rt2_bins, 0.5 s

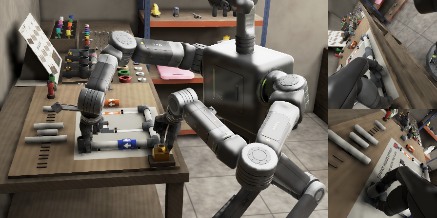R 542 -175 892, 2 -2 -100, -42 -91 1, 23, tips 14 27 124, 23 64 125, 7 65 125, -10 43 57, -22 42 52. L 321 -31 895, 19 -9 -98, 43 90 0, 52, tips 14 -13 125, 24 -80 126, 6 -80 126, -10 -40 66, -22 -39 59. Base. Camera 1094 1047 1571, -53 -76 -38, -82 57 2

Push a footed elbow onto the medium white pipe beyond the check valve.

0 128 128 128 128 128 128 235 128 128 128 128 127 128 127 127 128 128 128 128 128 128 127 128 127 128 128 128 128 115 128 128 128 128 128 128 128 128 128 128 128 128 128 128 128 128 128 128
